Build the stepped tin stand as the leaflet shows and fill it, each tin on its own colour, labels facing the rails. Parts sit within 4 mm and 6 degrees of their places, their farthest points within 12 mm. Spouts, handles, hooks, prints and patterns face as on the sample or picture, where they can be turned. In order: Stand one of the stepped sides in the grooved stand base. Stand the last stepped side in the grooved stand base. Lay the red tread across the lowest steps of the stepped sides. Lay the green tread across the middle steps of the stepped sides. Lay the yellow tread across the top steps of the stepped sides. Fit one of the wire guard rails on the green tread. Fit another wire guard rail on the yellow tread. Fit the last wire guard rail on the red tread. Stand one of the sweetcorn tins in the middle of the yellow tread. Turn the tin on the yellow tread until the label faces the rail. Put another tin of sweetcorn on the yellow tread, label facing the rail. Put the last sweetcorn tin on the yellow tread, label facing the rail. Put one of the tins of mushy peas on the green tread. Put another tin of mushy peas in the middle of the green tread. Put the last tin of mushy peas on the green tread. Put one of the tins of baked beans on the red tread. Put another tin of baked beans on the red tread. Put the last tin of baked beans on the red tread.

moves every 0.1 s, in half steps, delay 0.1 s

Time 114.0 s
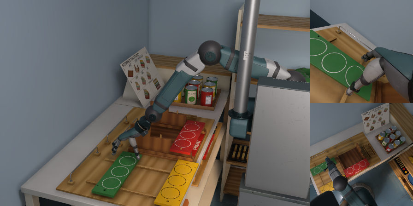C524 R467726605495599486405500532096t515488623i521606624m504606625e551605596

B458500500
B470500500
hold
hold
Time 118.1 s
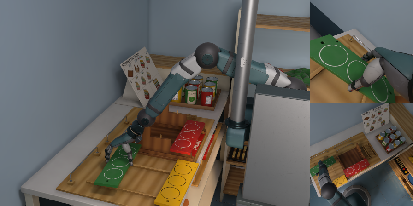C524 R463721591503600493403504522091t516495624i521601625m504602626e549600584

R513484501515474485500
R514486502515472485500
R516488502513472484500
R514488502513470484500
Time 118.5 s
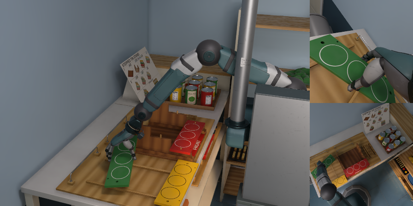C524 R467718591514599505401514503091t516495624i521601625m504602626e549598583

R515490500513468484500
R517492501513466484500
R516492502511468483500
R516492502511468483500
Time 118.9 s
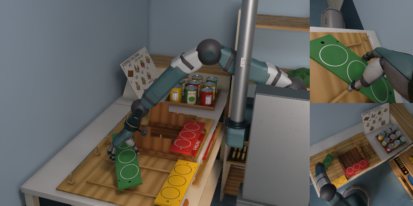C524 R470716592523595519405526482091t516495624i521601625m504602626e549598583

R517494501510466482500
R517492501509466484500
R518492503509466484500
R518492503507466483500t500529501i500480503
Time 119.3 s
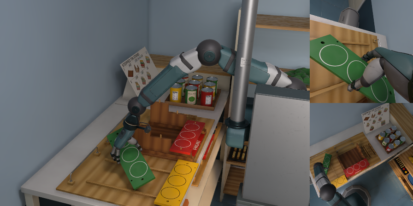C524 R474715593528590532416539463091t516495624i521602625m504602626e549599582

R518494503507466483500
R519494501506464485500
R519492501504464484500
R520492504504466484500
